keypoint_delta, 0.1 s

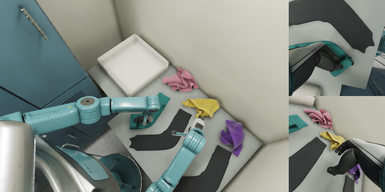R 192 841 201, 0 100 0, 58 0 82, 60, tips 15 9 124, 21 84 125, 4 84 125. L -105 904 272, -80 60 -3, -60 -80 -1, 2, tips 15 -34 126, 21 -50 125, 4 -51 125. Base. Camera 1744, -6 90 43, 100 7 0

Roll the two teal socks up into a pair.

R500500500502499504497499497t500500500i500500500m500501500 L502502501502501501496494501t504464485i497521490m501509495 B500500500
